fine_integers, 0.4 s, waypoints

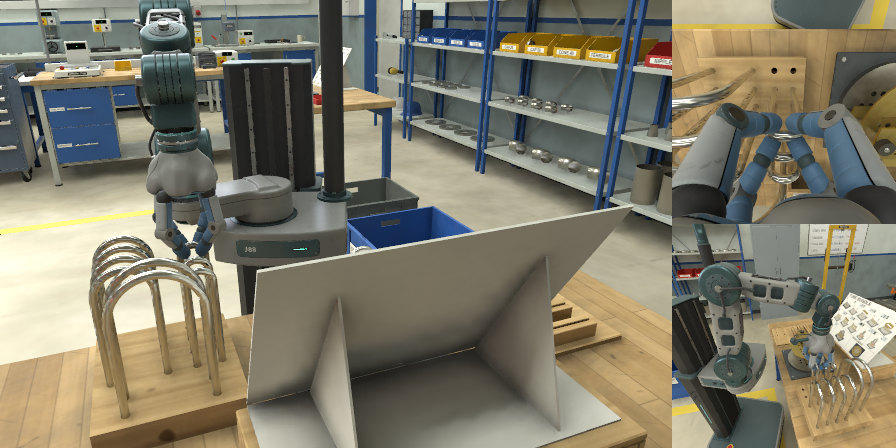R 447 -55 208, 0 0 -100, 39 92 0, 16, tips 0 -16 156, 16 0 156, 0 19 156, -19 0 156. Base. Camera 1240 204 561, -93 -3 -37, -2 100 -2
44716,-5464,20823,-6318,-30768,-24,1634,0,-1634,15551,1585,0,15607,0,1899,15606,-1865,0,15628,0,0,0

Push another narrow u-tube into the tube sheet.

44320,-4853,24771,-6314,-30738,78,141,0,-70,14656,-999,0,14009,0,-843,13931,871,0,13943,0,-1,-1
